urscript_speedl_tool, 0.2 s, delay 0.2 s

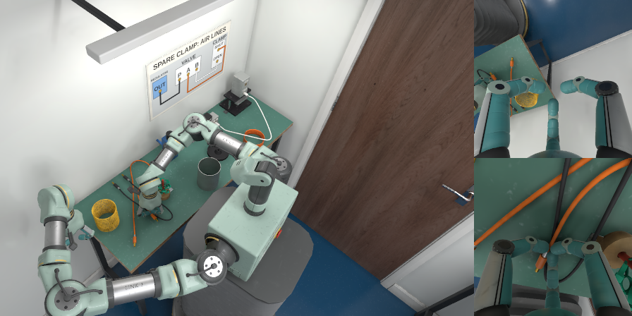R -179 1380 761, 0 100 0, 77 0 63, 2, tips 0 -16 133, 6 1 134, -5 2 133. L -377 1134 512, 0 100 0, -54 0 -84, 26, tips 0 21 133, 18 -10 132, -19 -10 133. Base. Camera 2188, 11 78 62, 99 -14 0

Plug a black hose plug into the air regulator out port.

speedl(in_tool([-0.031, 0.042, 0.007, -0.01, -0.01, -0.59]), a=5) # right
rq_move(255) # right
set_thumb([0.000, 0.000, 0.000]) # right
set_index([0.000, 0.000, 0.000]) # right
set_middle([0.000, 0.000, 0.000]) # right
speedl(in_tool([0.000, 0.000, 0.000, 0.00, 0.00, 0.00]), a=5) # left
rq_move(207) # left
set_thumb([0.000, 0.000, 0.000]) # left
set_index([0.000, 0.000, 0.000]) # left
set_middle([0.000, 0.000, 0.000]) # left
set_base([0.000, 0.000, 0.00])
